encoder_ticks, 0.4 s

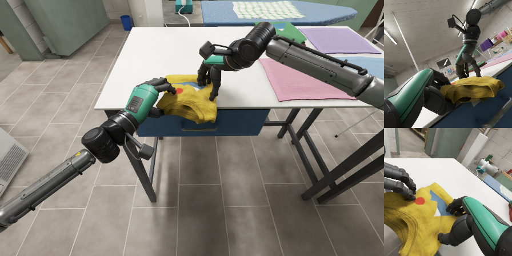R joints 81 37 -74 91 63 -57 36, 600 -47 925, -4 18 -98, 93 37 3, 59, tips 15 10 124, 21 84 126, 4 84 125, -13 85 121, -28 87 109. L joints 21 45 -38 117 -29 -15 78, 545 65 930, 66 -48 -58, -54 22 -81, 36, tips 15 -21 124, 21 -71 126, 4 -73 125, -12 -72 122, -28 -75 109. Torso joints 235. Base. Head 0 42. Camera 141 0 1282, 65 0 -76, 0 -100 0
2964,2465,1205,3084,2768,1394,2462,59,15,10,124,21,84,126,4,84,125,-13,85,121,-28,87,109,2286,2555,1621,3381,1714,1880,2936,36,15,-21,124,21,-71,126,4,-73,125,-12,-72,122,-28,-75,109,235,0,0,2048,2047,2526

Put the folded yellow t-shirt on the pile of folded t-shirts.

2964,2465,1205,3083,2768,1394,2461,59,15,9,124,21,84,126,4,84,125,-13,84,121,-28,87,109,2310,2581,1595,3391,1745,1858,2931,23,15,-28,125,21,-65,126,4,-65,125,-12,-66,122,-28,-67,109,235,0,0,2048,2046,2526
